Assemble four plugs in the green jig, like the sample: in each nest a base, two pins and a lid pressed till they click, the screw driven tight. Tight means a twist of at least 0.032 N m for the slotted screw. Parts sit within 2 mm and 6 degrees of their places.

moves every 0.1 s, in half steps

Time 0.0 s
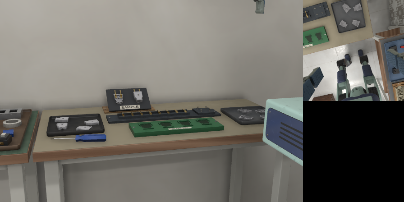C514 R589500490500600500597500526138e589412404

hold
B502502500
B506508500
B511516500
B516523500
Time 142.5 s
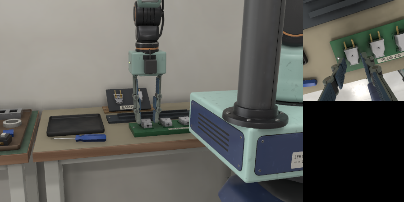C514 R496571483500600500597500523037e510432429

R500504500
hold
R500502500500500500484
hold
hold
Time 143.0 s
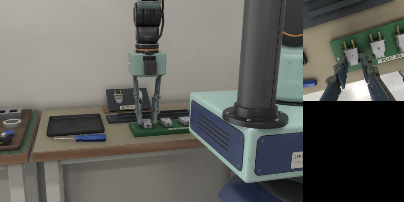C514 R496571483500600500597500523029e510433430

hold
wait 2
R500484500
R502472501502500499500
R502478499
hold
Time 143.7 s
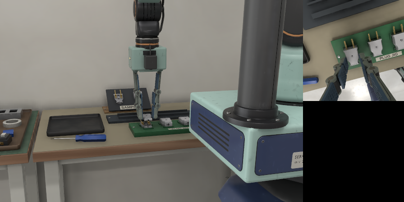C514 R496567482500600502597499523029e511430427

hold
R500510500
R500518500502498501500
R500516500
R500510500502498501500
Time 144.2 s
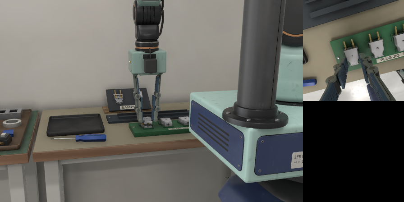C514 R496570483500600502597499524029e510432428

hold
hold
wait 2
R498500499
hold
hold
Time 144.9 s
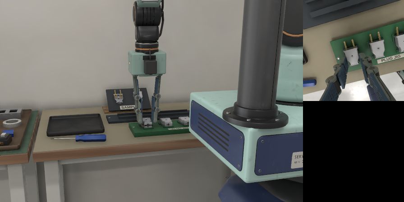C514 R496570482500600503597499524029e510432428

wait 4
R502502501
R502504501
R500504500
R500504500
hold
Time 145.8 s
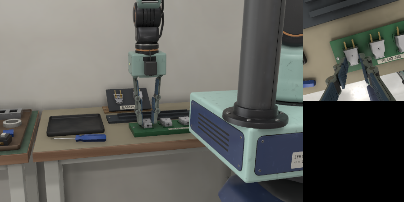C514 R496571482500600503597499524029e510432429

hold
R500502500500500500510
R500502500500500500508
hold
hold
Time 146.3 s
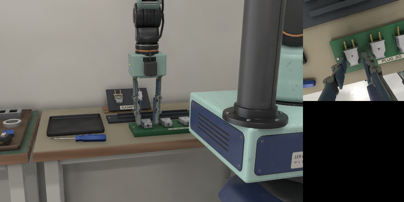C514 R496571482500600503597499524037e510432429

hold
hold
R497490510
R495484517500500500471
R496488514
hold
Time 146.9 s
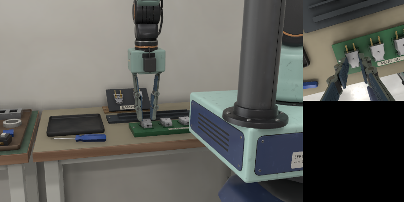C514 R495569485500600503597499524020e510432429

hold
hold
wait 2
R500504500
R500510500
R500512500
